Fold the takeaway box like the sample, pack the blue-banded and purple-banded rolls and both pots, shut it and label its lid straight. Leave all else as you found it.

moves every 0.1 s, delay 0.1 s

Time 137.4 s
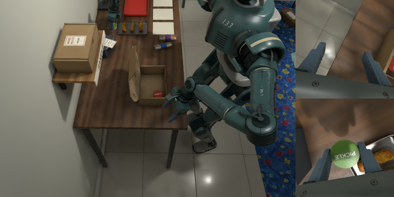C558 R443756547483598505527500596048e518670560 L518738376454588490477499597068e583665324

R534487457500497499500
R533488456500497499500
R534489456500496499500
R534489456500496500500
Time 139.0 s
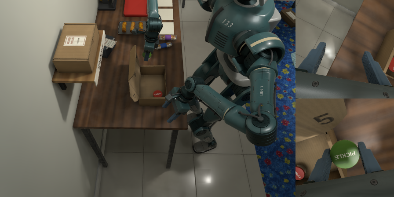C558 R496743467482598502508499600048e505661535 L518738376454588490477500597068e583665324

R519503447500497500500
R519503447500497500500
R519503449499497500500
R519503449499497500500
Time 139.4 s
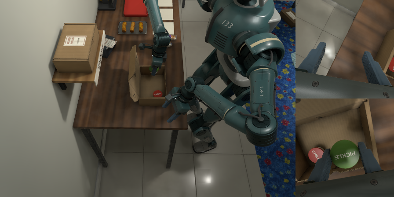C558 R505745443483599502504499600048e500663511 L518738376454588490477500597068e583665324

R516503456
R513502464500498500500
R508501480
R503500493
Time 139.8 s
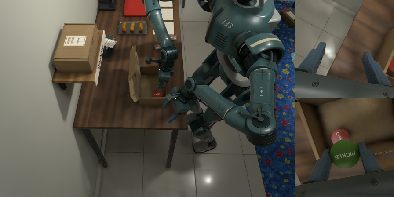C558 R512746424483599501500499600048e502667491 L518738376454588490477500597068e583665324

hold
R499500500499500500500
R498501500
R488505500
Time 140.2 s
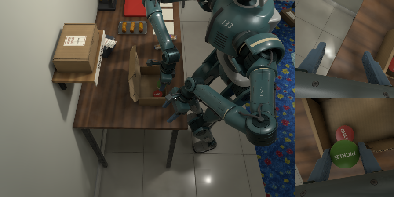C558 R513746422483599500500500600048e502667490 L518738376454588490477500597068e583665324

R475511501
R468514501
R467516501
R469519501
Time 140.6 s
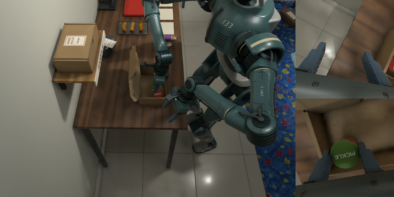C558 R504750422483599500500500600048e502670492 L518738376454588490477499597068e583665324

R473524501
R484528500
R495531500
R499526500
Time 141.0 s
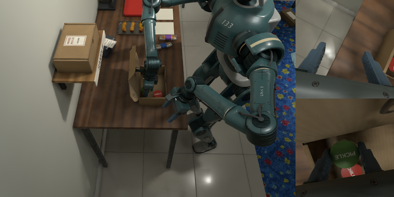C558 R493761422483599500500500600048e502677491 L518738376454588490477500597068e583665324

R499519500500500501510
R499509500
hold
hold
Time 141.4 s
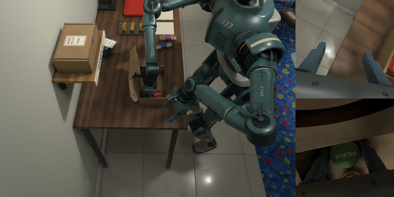C558 R492769422482598500500500600058e503682490 L518738376454588490477499597068e583665324

R500500500
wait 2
R503482500
R506463500
R508450502e496467509
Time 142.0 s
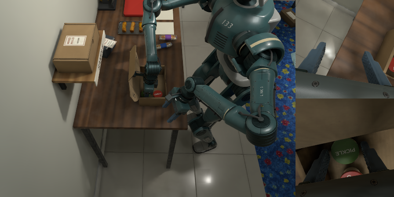C558 R493764422482598500500500600058e503680490 L518738376454588490477499597068e583665324

R510449509500499499500e497464514
R514459526500497498500e496469529
R517476545501495497497e496481546
R517486554501494497500e499486552
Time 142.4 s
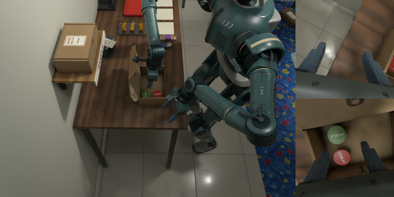C558 R498744430484599499497500600056e501666498 L518738376454588490477499597068e583665324

R518494558501493497500
R519500559501493496500
R518505558501494496500
R518510558501494497500
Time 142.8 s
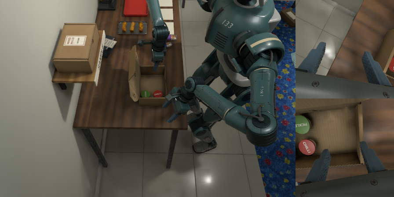C558 R506742455488599499487500599055e501662523 L518738376454588490477499597068e583665324

R518513558501494497497
R518513558502494496500e525504554
R518512557502493496500e531504553
R518513557501493497500e540510556
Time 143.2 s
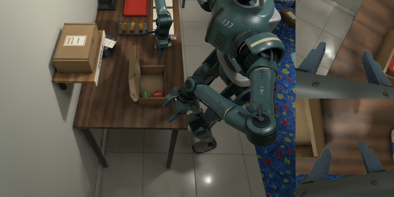C558 R513747481493600499477499597052e510664547 L518738376454588490477499597068e583665324

R518513555501494497500e549519556
R518512556501494497500e560522554
R516511554501494497497e566517545
R514510546501495498500e559511533
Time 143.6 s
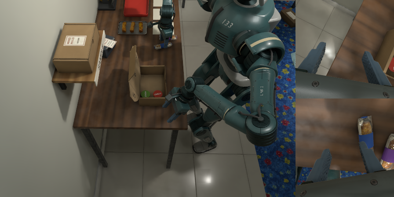C558 R521753505498600499468500595052e531670572 L518738376454588490477499597068e583665324

R511508535501496498500
R506504520
hold
R500500500
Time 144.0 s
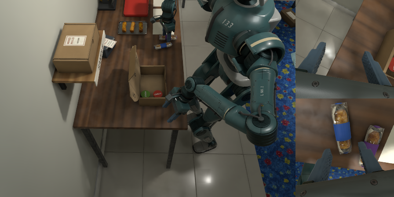C558 R525755518500600499463501593049e552674583 L518738376454588490477499597068e583665324

hold
R499502500500501500500
R496512497500506500500
R493523495500510500500
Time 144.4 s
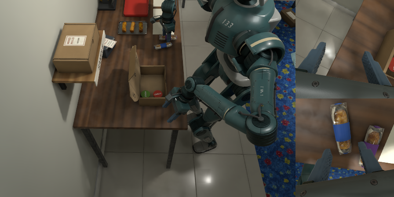C558 R524757517500600500467500594049e549674582 L518738376454588490477499597068e583665324

R492526495500508500500
R492525497500505500500
R493521498e487508493
R494517498e490508494
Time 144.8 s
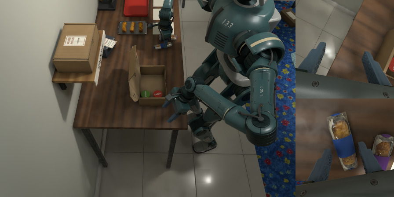C558 R521767516500600500475500597049e542675578 L518738376454588490477500597068e583665324

R497510499e495505497
hold
R500500500
R500500500500500500497
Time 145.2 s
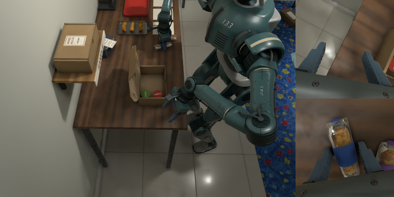C558 R520771515500600500475500597049e539678577 L518738376454588490477499597068e583665324

R500500500500500500496
hold
R500500500500500500497
hold
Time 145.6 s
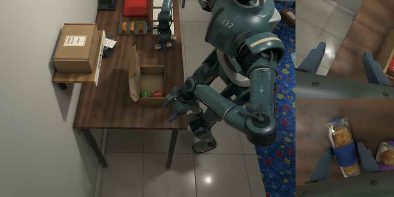C558 R520771515500600500475500597042e539678577 L518738376454588490477499597068e583665324

R500500500500500500497
hold
R500500500500500500497
hold
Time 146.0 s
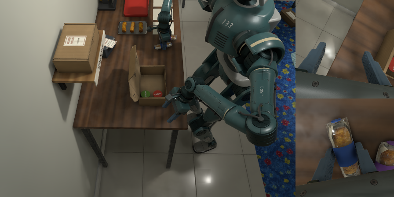C558 R520771515500600500475500597036e539678577 L518738376454588490477499597068e583665324

R500500500500500500497
hold
R500500500500500500497
hold
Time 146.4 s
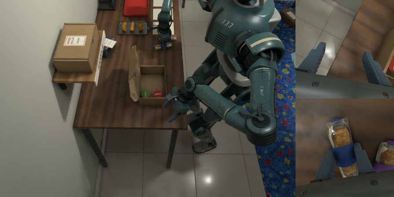C558 R520771515500600500475500597031e539678577 L518738376454588490477499597068e583665324

hold
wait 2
R503482501
R505464500500499501500
R504458489501491502500
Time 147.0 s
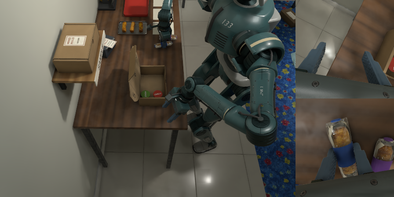C558 R521765515500600500475500597031e541677578 L518738376454588490477500597068e583665324

R500461475502482502500
R490470462503474503500
R481479453504469504497
R477482450504468504496e442490455
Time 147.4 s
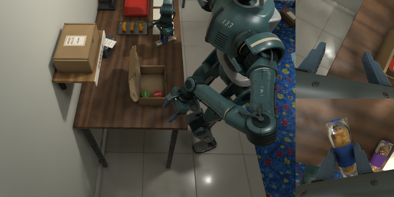C558 R519750503495600502447495584031e536674575 L518738376454588490477500597068e583665324

R475483449504467504500e449486451
R475484448503467505500e458487451
R476488448503467505500e465490449
R476495449503467504500
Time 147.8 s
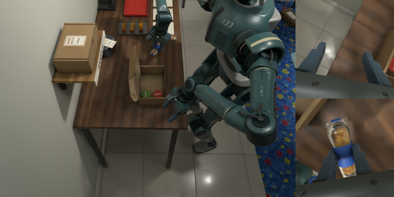C558 R508743480487599504413487548028e513669553 L518738376454588490477500597068e583665324

R477503451503468504500
R481506458502473504500
R486505470501480503500
R492503484500489502500
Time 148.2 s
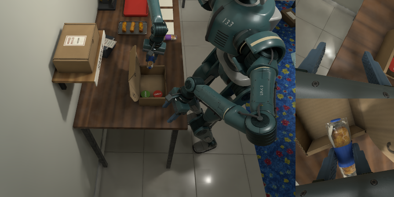C558 R499744461480598501402480506028e503668533 L518738376454588490477500597068e583664324

R497501496500497501500
hold
hold
R501502484
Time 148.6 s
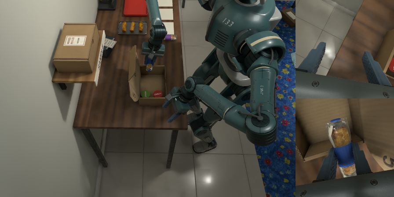C558 R498745458479598500402479500028e502668529 L518738376454588490477500597068e583664324

R500505468
R498514466
R496524474
R495532487
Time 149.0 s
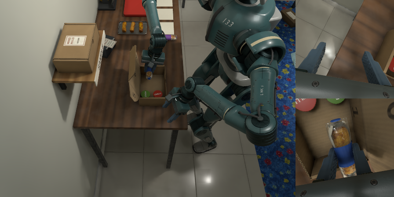C558 R498749446479598500402479500028e500671519 L518738376454588490477499597068e583664324

R495536496
R498535500
R500530500
R500522497
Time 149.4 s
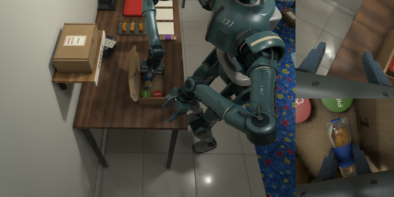C558 R496764444480598500402480500028e500680513 L518738376454588490477500597068e583664324

R499513495500499500514
R499505496
hold
hold
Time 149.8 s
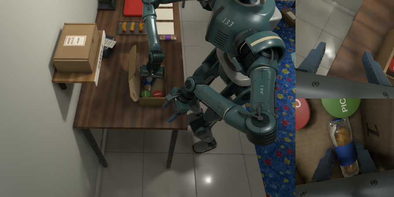C558 R496769443479598500402479499042e501684510 L518738376454588490477499597068e583664324

hold
hold
R502483500
R504464500
R505451501499501500500
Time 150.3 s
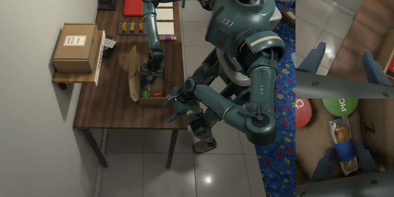C558 R496764443479598500402479499042e501682511 L518738376454588490477500597068e583664324

R506448505498504500505
R503461516495514502500
R499476527491523503509
R497487534488528503500
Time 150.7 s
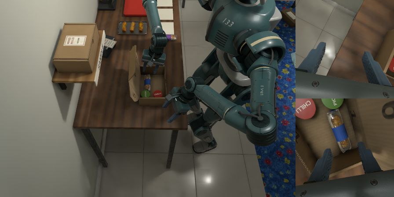C558 R498745448477597497404477515051e500671518 L518738376454588490477499597068e583664324

R496493534487529503504
R496496534488529503500
R496496534488528503505
R495495534488528503500
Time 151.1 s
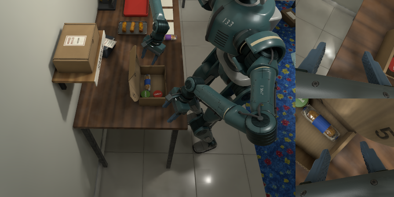C558 R496742463469595490421480558060e505672538 L518738376454588490477499597068e583664324

R495495534488528503504
R496495535488529504500
R496495535488528504503
R496495530490525503500
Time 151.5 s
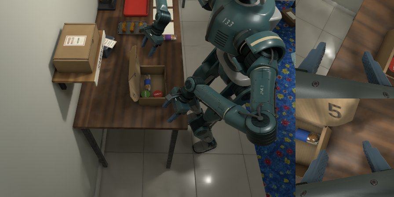C558 R494739478459591488454491589067e515674556 L518738376454588490477499597068e583664324

R497496524492520502500
R499498514495512501500
hold
R499500500
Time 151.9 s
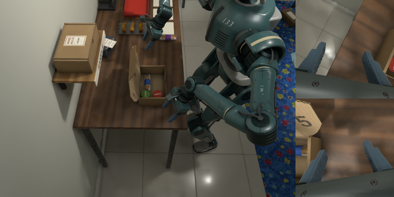C558 R493738487454588489477500597067e524675566 L518738376454588490477499597068e583664324

hold
B500501499
B500505494
B500512485
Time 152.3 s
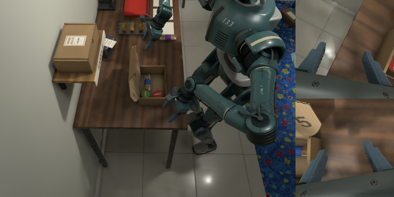C558 R493738487454588489478500597067e524675566 L518738376454588490478500597068e583664324

B500520475
B500526468
B499529465
B499528466
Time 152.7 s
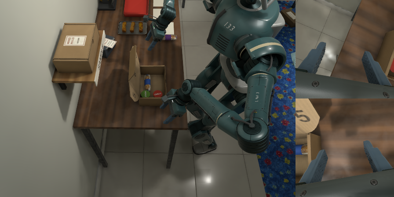C558 R498738486453588493485500599067e534675563 L514738374453588494485500599068e575664318

B500525470
B500518477
B500510487
hold
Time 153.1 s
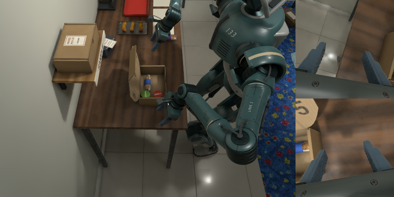C558 R503738485453588497494500600067e546675559 L510738372453588498494499600068e565664310

hold
hold
hold
hold
R511506517500502495497
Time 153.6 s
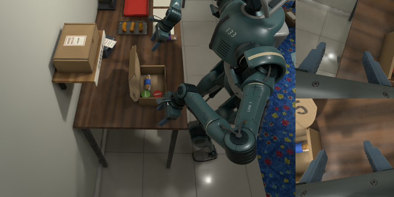C558 R503738485453588497494500600067e547675558 L510738373453588498494500600068e564664310

R522513534500503490493
R529517546499504487500
R532518550499505486496
R534518552500505485500
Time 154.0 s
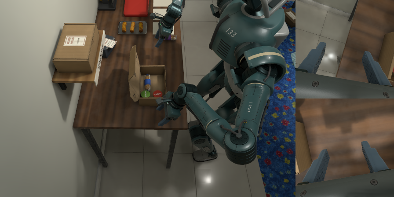C558 R511743498464593498498501600060e560674565 L510738373453588498494499600068e564664310

R534518551500505485496
R533518550500505485500
R531517548500504486497
R527514540500504488500
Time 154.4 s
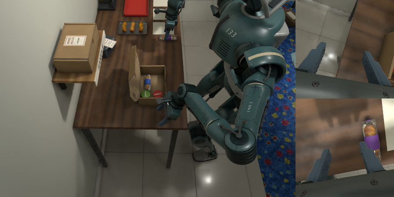C558 R525751521486599500506501600052e583672571 L510738372453588498494499600068e564664310

R521510531500503491500
R511505518500502495500
R503502505
R500500500
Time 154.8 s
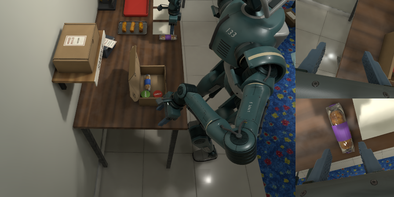C558 R534755534500600500510501599049e592670571 L510738372453588498494499600068e564664310

hold
R499502500500499500500
R495512499500497500500
R492522498500496500500
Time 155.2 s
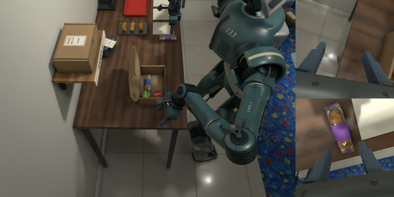C558 R534755534500600500510500600049e592670571 L510738372453588498494499600068e564664310

R491526499500496500500
R492524500
R493522500
R494518500
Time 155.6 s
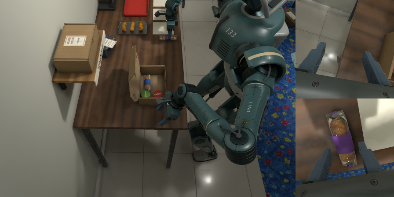C558 R531766534500600500505500600049e583672571 L510738372453588498494500600068e564664310

R497510500
hold
hold
R500500500500500500497
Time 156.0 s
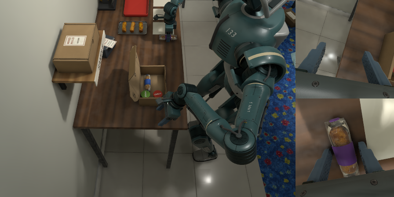C558 R529771534500600500505500600049e579674571 L510738372453588498494499600068e564664310

hold
hold
R500500500500500500497
hold
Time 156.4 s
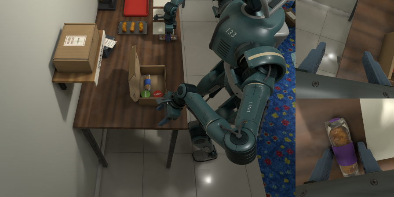C558 R529771534500600500505500600043e579674571 L510738372453588498494500600068e564664310

R500500500500500500497
hold
R500500500500500500497
hold
